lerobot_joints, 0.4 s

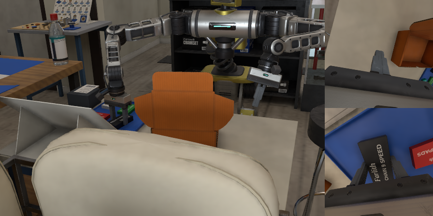R joints 79 61 -100 87 86 -70 42, 458 -365 21, 1 1 -100, -26 -97 -1, 55. L joints 91 58 -95 115 -99 66 -112, 458 189 151, 29 -21 -93, 12 -96 26, 0. Torso joints 329. Base. Camera 1684 283 640, -87 -32 -38, -33 94 -4
{"right_j1.pos": 78.9, "right_j2.pos": 61.1, "right_j3.pos": -99.9, "right_j4.pos": 87.3, "right_j5.pos": 85.5, "right_j6.pos": -69.8, "right_j7.pos": 42.5, "right_grip.pos": 50, "left_j1.pos": 91.4, "left_j2.pos": 58.1, "left_j3.pos": -95.1, "left_j4.pos": 115.2, "left_j5.pos": -99.2, "left_j6.pos": 66.5, "left_j7.pos": -111.9, "left_grip.pos": 0, "t1.pos": 329.4, "forward.pos": 0.0, "left.pos": 0.0, "turn_left.pos": 0.0}

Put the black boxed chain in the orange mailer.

{"right_j1.pos": 81.3, "right_j2.pos": 62.1, "right_j3.pos": -98.6, "right_j4.pos": 89.3, "right_j5.pos": 86.1, "right_j6.pos": -73.4, "right_j7.pos": 42.6, "right_grip.pos": 42, "left_j1.pos": 91.4, "left_j2.pos": 58.2, "left_j3.pos": -95.0, "left_j4.pos": 115.3, "left_j5.pos": -99.2, "left_j6.pos": 66.4, "left_j7.pos": -111.9, "left_grip.pos": 0, "t1.pos": 329.5, "forward.pos": 0.0, "left.pos": 0.0, "turn_left.pos": 0.0}
